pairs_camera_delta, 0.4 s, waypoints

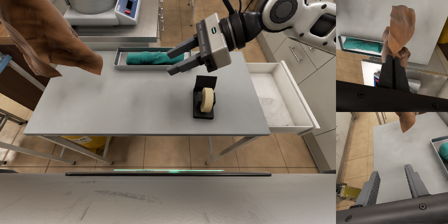R 12 -123 341, -85 25 47, 0 -88 47, 45. L -290 -233 203, 16 33 93, -98 -6 18, 2. Base. Head 0 62. Camera 1250, 0 -47 -88

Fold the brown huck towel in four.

R: position x=+0 y=+0 z=+0 | L: position x=+0 y=+0 z=+0 rotation rx=+0.1 ry=+0.6 rz=+1.3 grip=-1 | head pan=+0.1 tilt=-0.1
